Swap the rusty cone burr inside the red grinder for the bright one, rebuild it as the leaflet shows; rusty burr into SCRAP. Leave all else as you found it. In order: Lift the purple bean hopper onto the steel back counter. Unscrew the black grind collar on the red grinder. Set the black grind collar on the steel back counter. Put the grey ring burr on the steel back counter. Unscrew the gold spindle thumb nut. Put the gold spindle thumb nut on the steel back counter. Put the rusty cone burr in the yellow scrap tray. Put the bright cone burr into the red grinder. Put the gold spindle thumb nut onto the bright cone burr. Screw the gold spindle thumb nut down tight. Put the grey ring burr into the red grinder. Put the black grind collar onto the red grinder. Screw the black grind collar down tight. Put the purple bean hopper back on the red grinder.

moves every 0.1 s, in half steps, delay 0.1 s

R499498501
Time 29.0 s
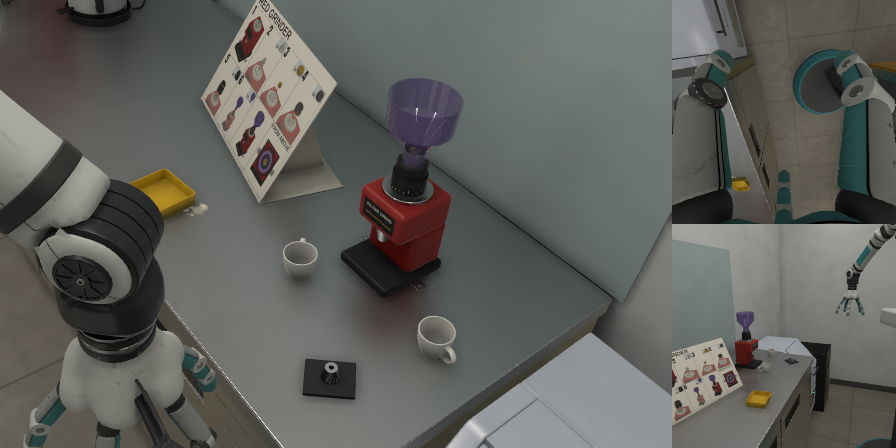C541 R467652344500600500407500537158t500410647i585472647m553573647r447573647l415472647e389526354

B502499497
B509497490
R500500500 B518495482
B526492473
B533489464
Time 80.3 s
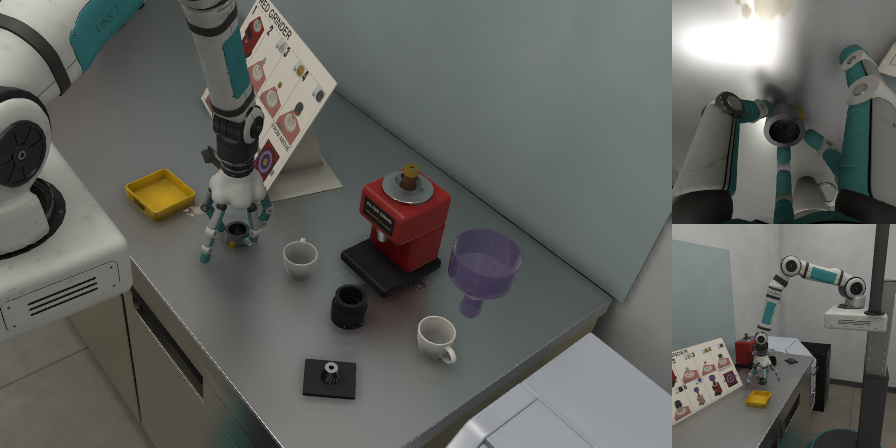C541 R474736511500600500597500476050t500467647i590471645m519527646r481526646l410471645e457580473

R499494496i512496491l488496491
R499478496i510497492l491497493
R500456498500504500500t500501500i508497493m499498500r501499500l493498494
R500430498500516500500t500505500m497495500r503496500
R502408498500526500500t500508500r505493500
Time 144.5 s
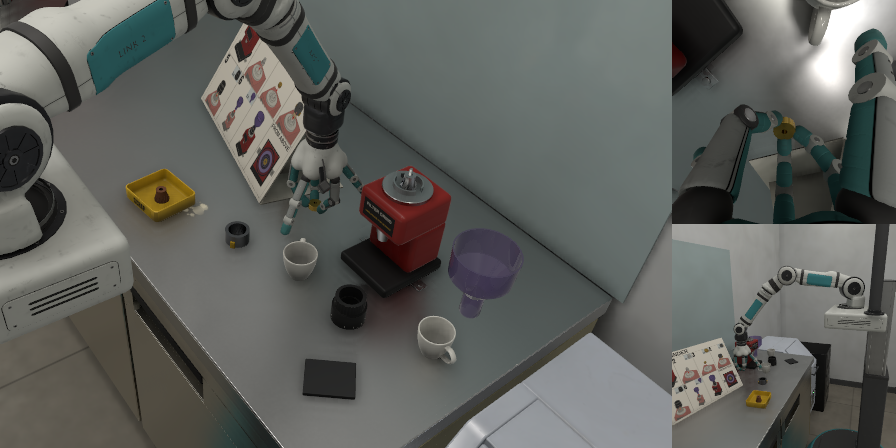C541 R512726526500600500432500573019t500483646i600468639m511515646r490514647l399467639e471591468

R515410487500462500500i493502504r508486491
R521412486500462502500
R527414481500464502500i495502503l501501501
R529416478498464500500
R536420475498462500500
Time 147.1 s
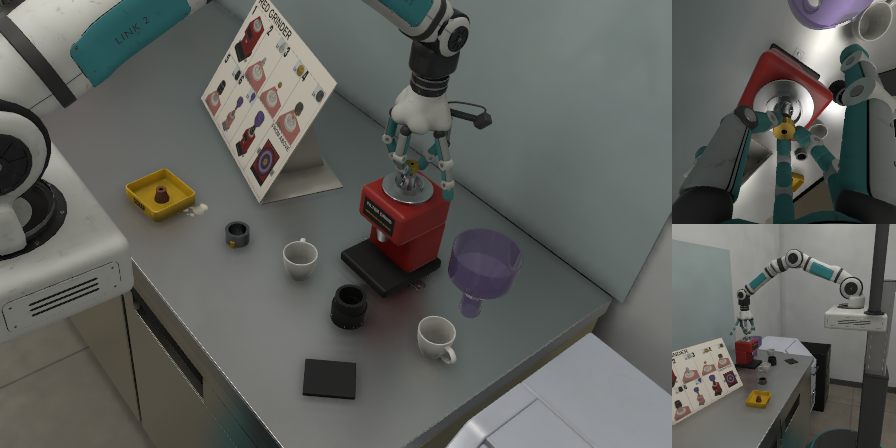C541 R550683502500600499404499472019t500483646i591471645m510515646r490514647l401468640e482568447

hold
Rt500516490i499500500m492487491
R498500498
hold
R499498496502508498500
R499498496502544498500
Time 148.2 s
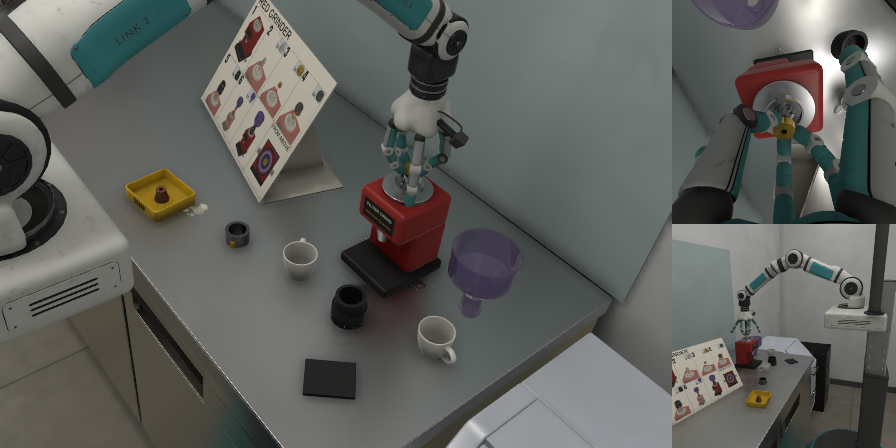C541 R550684502500600500409500542019t500483646i590471645m511514646r490514646l401468640e482569447

R498498498500600500500
R498500498500600500500
R498500498502600500500
R498498498502600500500
R498498498500600502500
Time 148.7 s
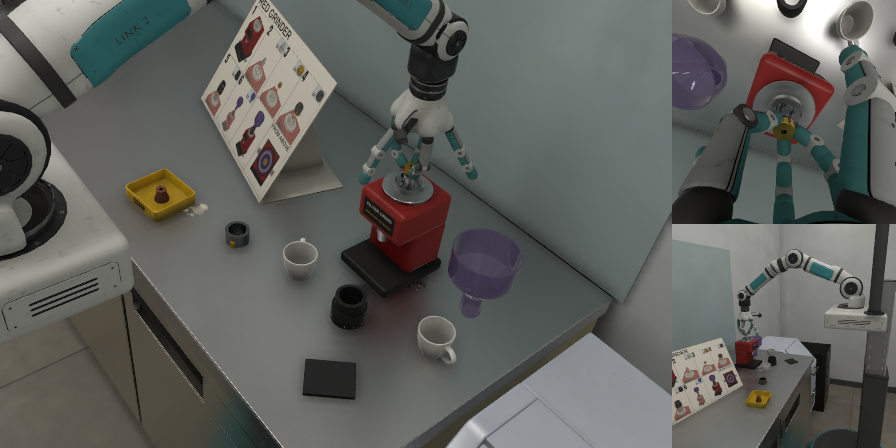C541 R551684502500600500493500600019t500483646i590471645m511514646r490514646l401468640e482568447

R498498498500600502500
R498498498500600500500
R498498498500602500500
R498498498500602500500
R498500498502600500500
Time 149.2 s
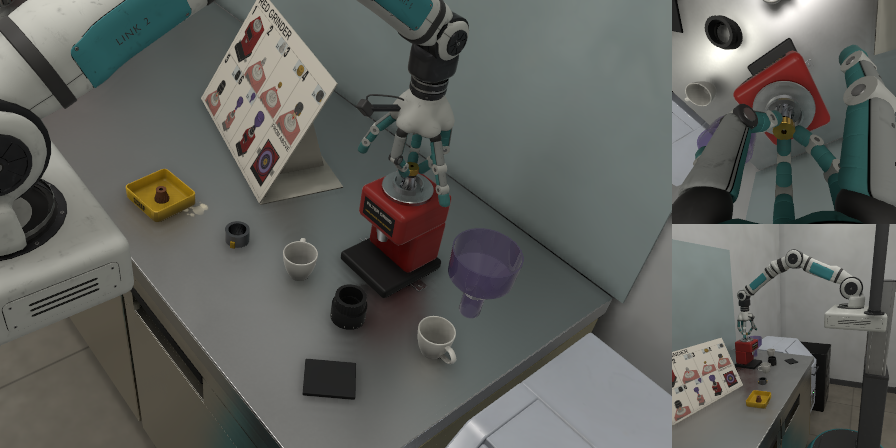C541 R551684502500600500578500562019t500483646i590471645m511514646r490514646l401468640e482569447

R498498498502600500500r507486492
R498498498500600500500
R498500498500600500500
R498498498500600500500
R498498498500600500500
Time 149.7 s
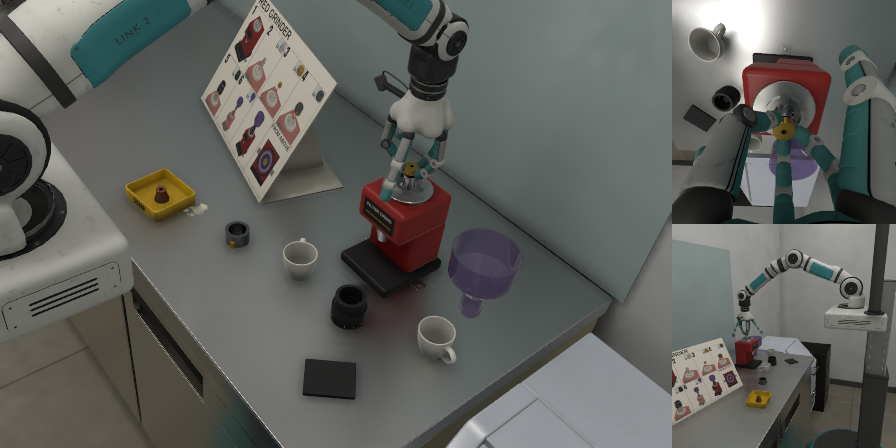C541 R550684502500600500598500480019t500483646i590471645m511514646r489514647l401468640e482569447

R498500498500600500500
R498498498500600500500
R498498498500600500500
R500500498500602500500
R498498498500602498500
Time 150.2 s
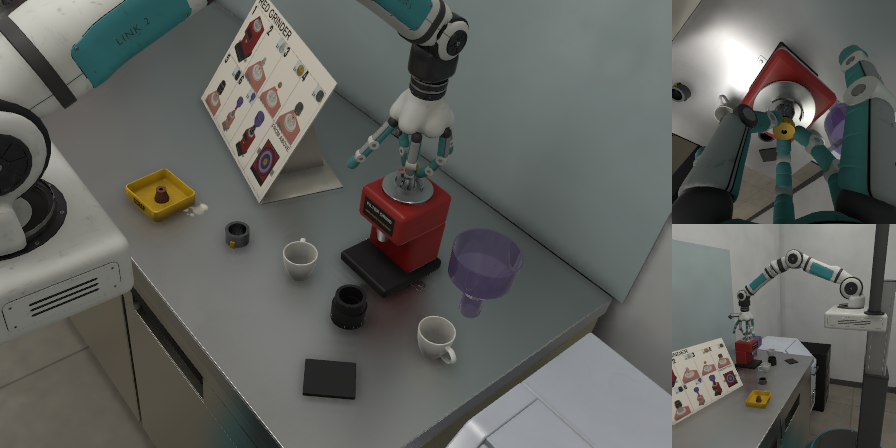C541 R550684502500600499530500405019t500483646i590471645m511514646r490514647l401468640e482569447

R498498498500600498500t500515492m493489493r507487493
R500500498500600500500t500507497m497495497r503494497
R500500498502600500500t500499500m499500500r499500500
R498500498500574500500m500501500
R499500496500532500500r499500500
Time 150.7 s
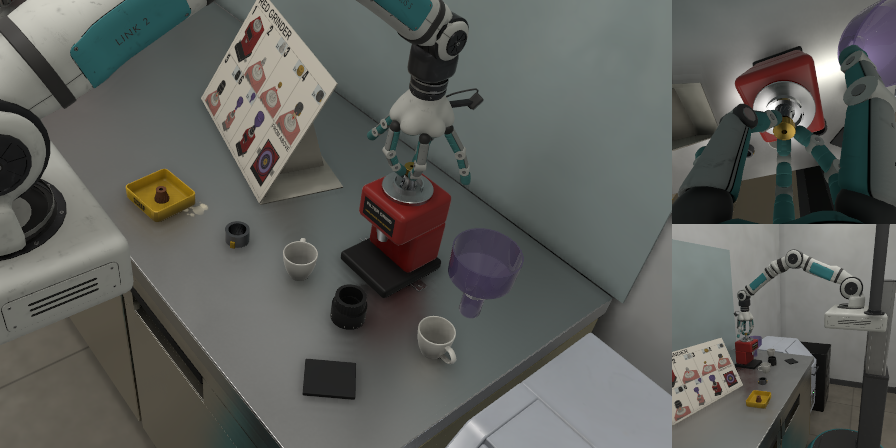C541 R550684502500600500440500420021t500482647i590471645m511515646r489515647l401468640e482569447

Rt500500499m500501500r499500500
Rt500498500m501502500r499501500
R500498498500472500500t500494499i504499498m504505499r496505499l498499498
R500496498500428500500t500494500i513496493m503505500l494498495
R498496498500404500500t500496500i513496492m502503500r497504500l492497493
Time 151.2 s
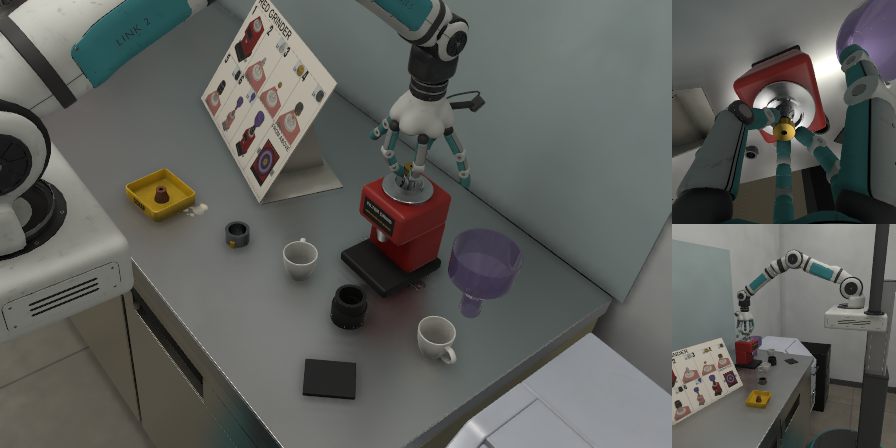C541 R551685502500600500441500419026t500479646i590471645m513517646r488516647l400468640e482569447

R499498496500398500500i513496492
R499498496500396500500i511496491r500501500l493498494
R498498498502396500500i510497492l488496490
R500498498502396500500i505498495
R501498496500396500500l491497492
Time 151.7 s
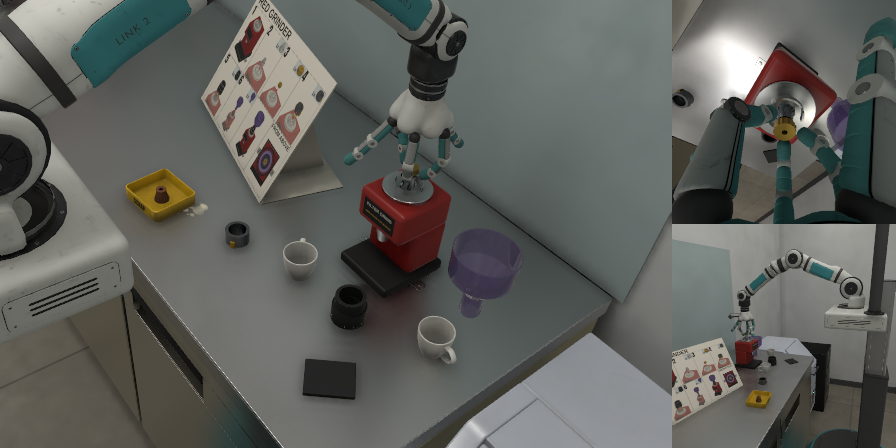C541 R550685502500600500543500410034t500475646i609465633m514520646r485520646l394466635e482569447

R499498496500396500500i504499496l496499496
R498498498500396500500l498499498
R500498498500396500500i504499496l497499497
R500498498500398500500l497499497
R498498498500398500500
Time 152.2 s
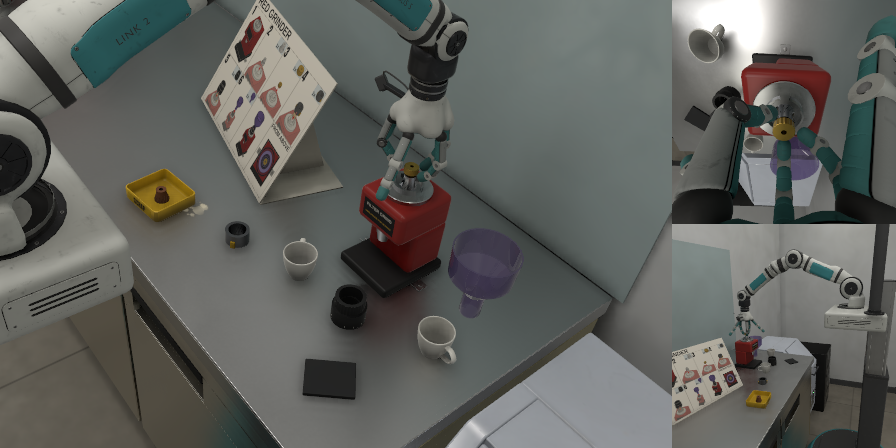C541 R551685502500600500599500488034t500475646i609465633m514520646r485520646l388464630e482569447

R498498498502396500500
R498498498502396500500
R501498496500396500500
R501496496500396500500
R498498498500396500500
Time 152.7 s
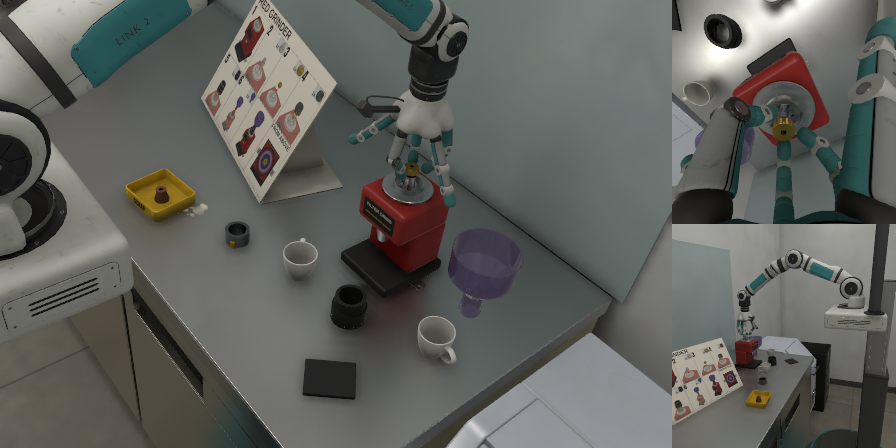C541 R551685502500600500564500577034t500475646i609465633m514520646r485520646l389464631e482569447

R498498498500396500500
R499498496500398500500
R499498496500398498500
R498498498500396498500
R498498498500396500500
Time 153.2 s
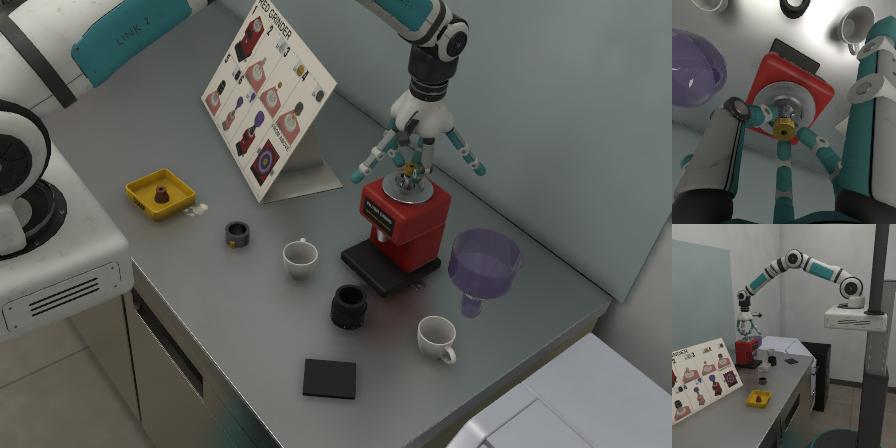C541 R550685502500600500469500595034t500475646i609465633m514520646r485520646l389464631e482569447

R500498498500396500500l499499499
R500498498500396500500t500503500m499498500r502497500
R498498498500396500500t500504500m498497500
R499498496500398500500t500504500r502497500l499500499
R499496496500398500500t500504500m498497500r503496500
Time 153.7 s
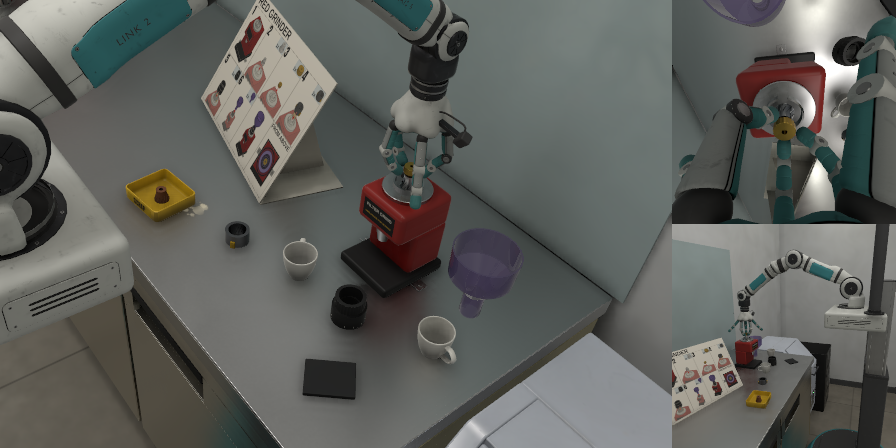C541 R550685503500600500403500525029t500478646i609465633m513518646r487518646l388463630e482569447

R499496496500424500500t500504500m498497500
R498498498500466500500t500504500m498497500r503496500
Rt500501500m498497500r501498500
Rm500501500r501499500
Rt500507496i503499497m497496497r504495496l499500499
R498500498502530500500t500514492i499500500m493491494r507490493l502501502
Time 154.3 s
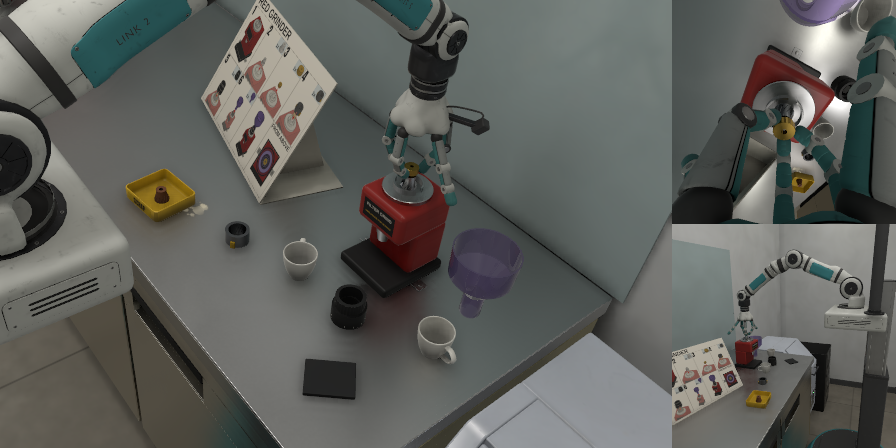C541 R550684502500600499402500481023t500481647i609465633m511515647r489515647l389464631e482569447

R499498496502572500500t500518490i497501503m491488492r509487491l505502504
R499498496500596500500i495501504r508489493l507502506
R499498496500602500500t500516491i496501503l507502505
R498496498500604500500i496501503r509489493l506502505
R498498498500604500500i496501503l505502504
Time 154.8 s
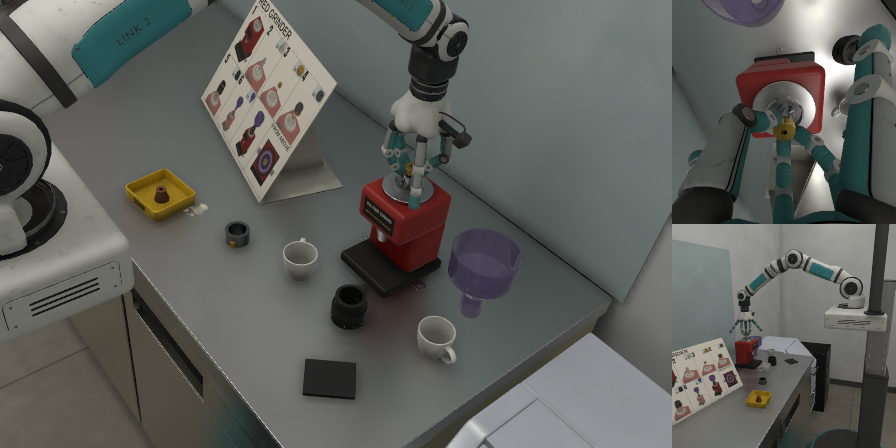C541 R551685502500600500411500545019t500483646i604466637m511514645r489514646l396466637e482569447

R498498498500604500500i497501502l505502503
R498496498500604500500l502501501
R498498498500604500500
R498498498500604500500i498501501l503501502
R498498498500604500500
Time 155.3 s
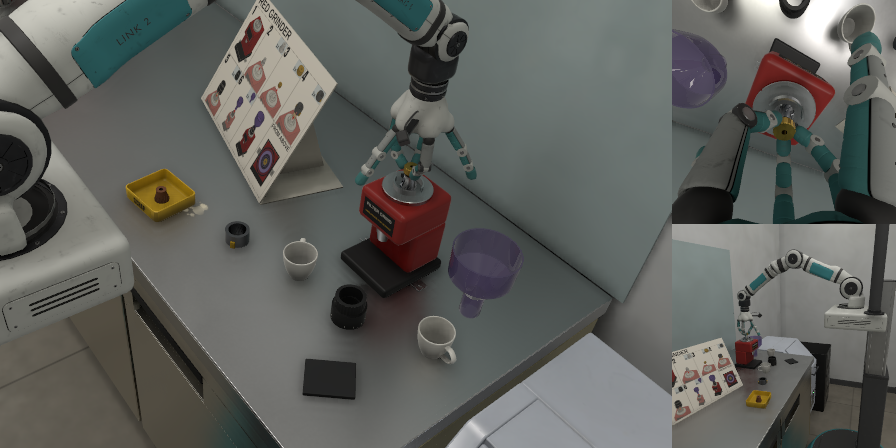C541 R551685502500600500480500598019t500483646i599468640m511514645r489514646l402469641e482569447

R498498498502604500500i497501502l505501503
R498498498502604500500i496501502l502500501
R498498498500604500500
R498498498500604500500
R498498498500604500500i497501501l501500500
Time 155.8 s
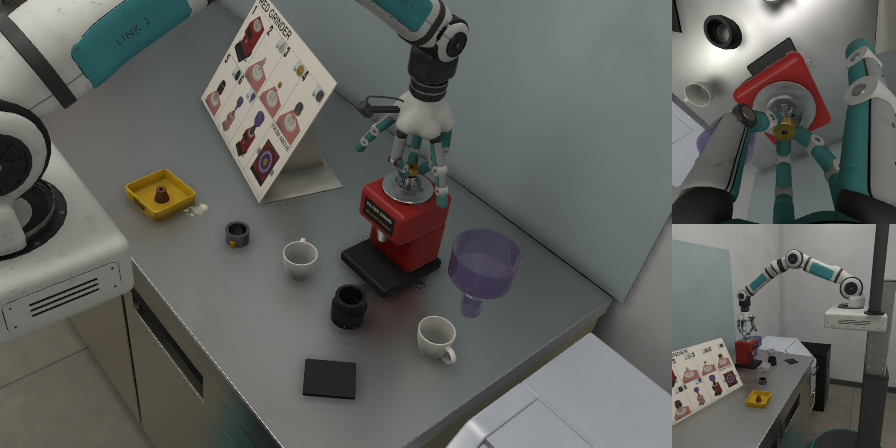C541 R551685502500600500579500562019t500483646i594469643m511514645r489514646l406469643e482569447

R498496498500602500500
R498498498502602500500i497501501l501501501
R500498498502604500500i497501501r510489492l503501501
R500496498500604500500
R500498498500604500500l501500500
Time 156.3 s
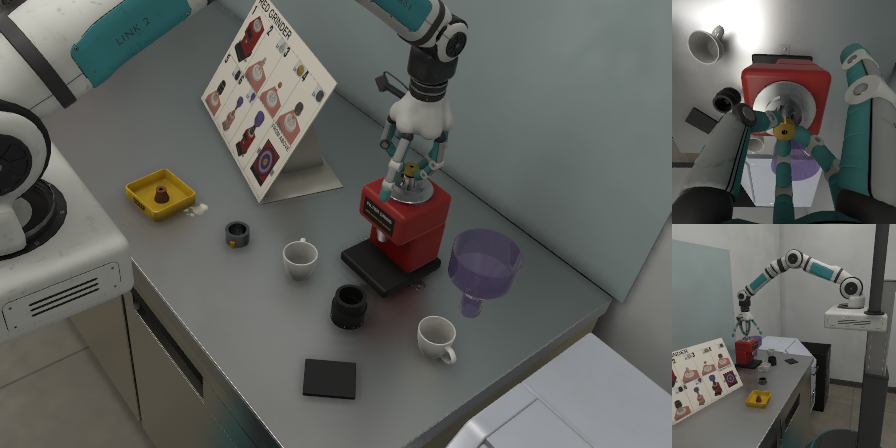C541 R550685502500600500595500467019t500483646i590471644m511514645r489514646l407470644e482569447

R500498498500604500500l502501501
R500496498500604500500
R500498498500604500500
R500498498500604498500
R500496498500604498500t500514492m491490493r509490493
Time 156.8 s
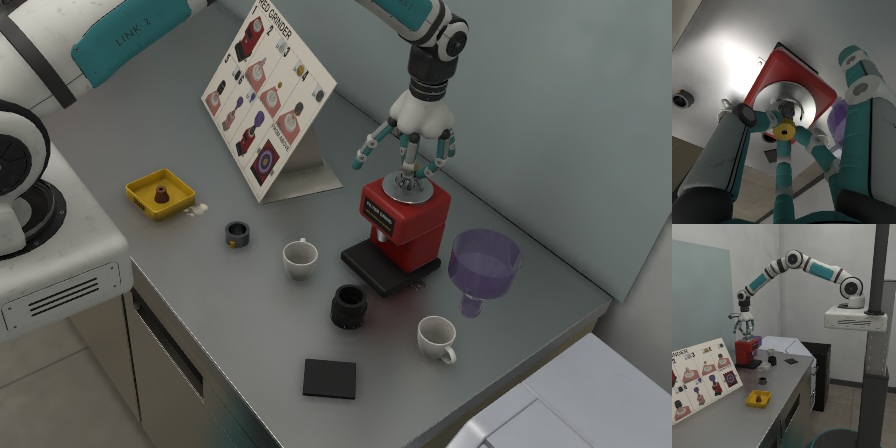C541 R550685502500600499523500403019t500483646i589471645m511514645r490514646l411471645e482569447

R499498496500604500500t500507497m496495497r504495497
R501498496500604500500t500499500m500499500r500499500
R501498496500576500500m500501500r499500500
R499498496500532500500m500501500r499500500
Rt500500499m500501499r500500499
